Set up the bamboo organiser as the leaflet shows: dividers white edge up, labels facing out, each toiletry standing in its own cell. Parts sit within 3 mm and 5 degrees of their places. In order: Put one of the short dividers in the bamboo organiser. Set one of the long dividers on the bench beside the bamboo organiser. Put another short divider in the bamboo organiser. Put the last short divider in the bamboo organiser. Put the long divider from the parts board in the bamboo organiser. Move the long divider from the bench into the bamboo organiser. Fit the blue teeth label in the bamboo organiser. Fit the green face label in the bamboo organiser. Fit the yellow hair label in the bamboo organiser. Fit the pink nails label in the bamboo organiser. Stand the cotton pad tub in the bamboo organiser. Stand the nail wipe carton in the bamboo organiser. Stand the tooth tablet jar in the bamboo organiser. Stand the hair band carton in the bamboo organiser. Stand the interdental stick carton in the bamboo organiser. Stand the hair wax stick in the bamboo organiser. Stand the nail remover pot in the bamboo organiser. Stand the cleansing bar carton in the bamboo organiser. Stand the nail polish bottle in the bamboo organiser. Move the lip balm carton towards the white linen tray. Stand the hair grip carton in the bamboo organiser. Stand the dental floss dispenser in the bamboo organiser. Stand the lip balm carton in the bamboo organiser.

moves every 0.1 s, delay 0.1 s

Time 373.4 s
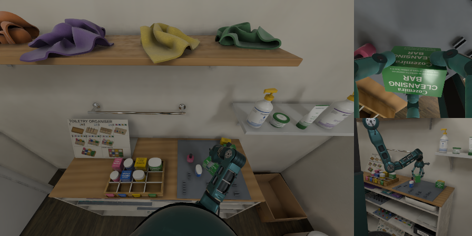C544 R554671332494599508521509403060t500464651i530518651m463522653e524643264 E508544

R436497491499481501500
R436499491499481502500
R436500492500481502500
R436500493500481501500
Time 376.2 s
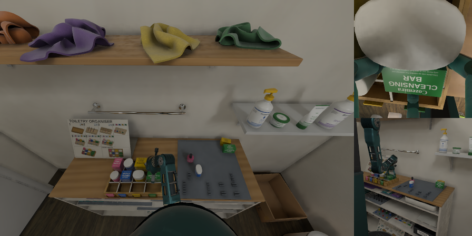C544 R468691325486599498586510450061t500463651i531518651m462522653e502648254 E508544

Ri497498499
hold
Rt500501500i498499500m509495498
Rt500499500i499500500m508495498
Ri501500500m507496498
Rt500499500m506496499
Rt500499500i501501500m506497499
Rm505497499
Rt500498500
Rt500498501i502501500m497502500
hold
Ri502501500
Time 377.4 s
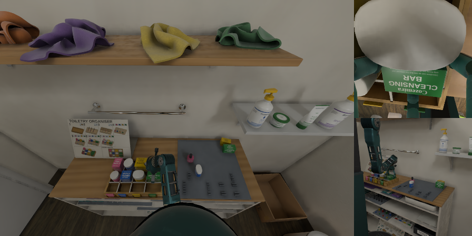C544 R468691325487599498586510450065t500460652i532519651m461522652e502648254 E508544

Ri502501500m497502500
Ri502501500m497502500
Ri502501500m497502500
Ri502501500
hold
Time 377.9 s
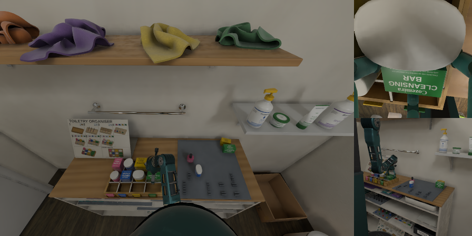C544 R468691325487599498586510450072t500459653i536521651m456525652e502648254 E508544

hold
hold
Ri499500501m499501500
hold
hold
Ri501500501
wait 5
R500488500
R500475500
R500470500
